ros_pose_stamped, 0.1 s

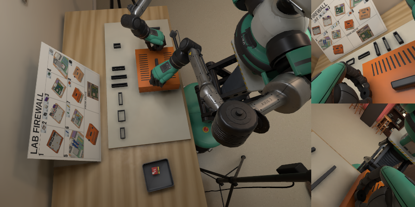R 447 -144 94, 1 0 -100, -99 -12 -1, 18, tips 14 30 124, 24 63 126, 6 62 125, -10 40 60, -21 39 54. L 448 39 95, -1 0 -100, -96 -26 1, 17, tips 16 -29 124, 24 -60 126, 6 -61 125, -10 -40 61, -21 -39 56. Base. Camera 545 455 850, -8 -38 -92, -99 13 4
right_pose: {position: {x: 0.4467, y: -0.1437, z: 0.0939}, orientation: {x: -0.750, y: 0.662, z: -0.006, w: 0.003}}
right_gripper: {position: 0.0175}
right_thumb: {thumb_x: 0.0140, thumb_y: 0.0299, thumb_z: 0.1241}
right_index: {index_x: 0.0245, index_y: 0.0628, index_z: 0.1260}
right_middle: {middle_x: 0.0061, middle_y: 0.0622, middle_z: 0.1249}
right_ring: {ring_x: -0.0095, ring_y: 0.0399, ring_z: 0.0599}
right_little: {little_x: -0.0210, little_y: 0.0393, little_z: 0.0542}
left_pose: {position: {x: 0.4484, y: 0.0394, z: 0.0950}, orientation: {x: 0.795, y: -0.607, z: -0.002, w: 0.002}}
left_gripper: {position: 0.0168}
left_thumb: {thumb_x: 0.0161, thumb_y: -0.0287, thumb_z: 0.1241}
left_index: {index_x: 0.0238, index_y: -0.0597, index_z: 0.1255}
left_middle: {middle_x: 0.0063, middle_y: -0.0611, middle_z: 0.1255}
left_ring: {ring_x: -0.0098, ring_y: -0.0402, ring_z: 0.0611}
left_little: {little_x: -0.0210, little_y: -0.0395, little_z: 0.0557}
base: {forward: 0.0000, left: 0.0000, turn_left: 0.000}

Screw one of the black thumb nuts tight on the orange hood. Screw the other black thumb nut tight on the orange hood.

right_pose: {position: {x: 0.4468, y: -0.1434, z: 0.0934}, orientation: {x: -0.564, y: 0.826, z: -0.003, w: 0.005}}
right_gripper: {position: 0.0023}
right_thumb: {thumb_x: 0.0167, thumb_y: 0.0431, thumb_z: 0.1206}
right_index: {index_x: 0.0225, index_y: 0.0534, index_z: 0.1230}
right_middle: {middle_x: 0.0060, middle_y: 0.0562, middle_z: 0.1230}
right_ring: {ring_x: -0.0096, ring_y: 0.0400, ring_z: 0.0586}
right_little: {little_x: -0.0210, little_y: 0.0403, little_z: 0.0521}
left_pose: {position: {x: 0.4470, y: 0.0401, z: 0.0945}, orientation: {x: 0.621, y: -0.784, z: -0.004, w: 0.004}}
left_gripper: {position: 0.0019}
left_thumb: {thumb_x: 0.0162, thumb_y: -0.0444, thumb_z: 0.1196}
left_index: {index_x: 0.0219, index_y: -0.0499, index_z: 0.1223}
left_middle: {middle_x: 0.0059, middle_y: -0.0520, middle_z: 0.1221}
left_ring: {ring_x: -0.0098, ring_y: -0.0402, ring_z: 0.0591}
left_little: {little_x: -0.0209, little_y: -0.0395, little_z: 0.0540}
